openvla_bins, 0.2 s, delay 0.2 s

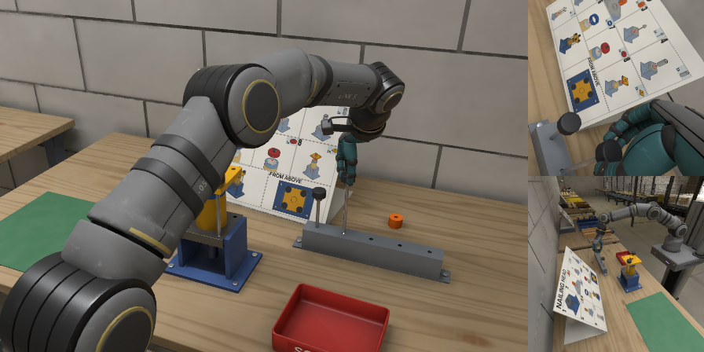R 159 0 922, 0 93 36, -7 -36 93, 20, tips 12 22 104, 21 55 105, 5 55 105. Base. Camera 605, 0 -88 -47

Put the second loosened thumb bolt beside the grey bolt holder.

128 131 126 138 128 128 16 128 128 128 128 128 128 128 128 128 128 128 128
